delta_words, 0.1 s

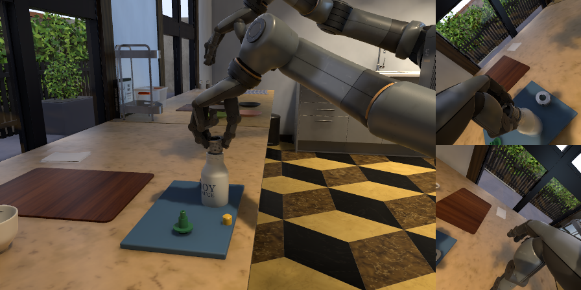R 30 8 898, 0 100 0, -94 0 34, 96, tips 17 -13 122, 29 106 124, 6 107 125, -18 107 121. L -4 164 654, -1 100 0, 94 1 -34, 20, tips 17 -27 123, 25 -63 124, 6 -63 124, -14 -42 56. Camera 313, 0 26 97, 100 0 0

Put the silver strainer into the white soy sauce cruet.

R right 0 L down 5 close 15t501491498i500506498m500505499r500500500
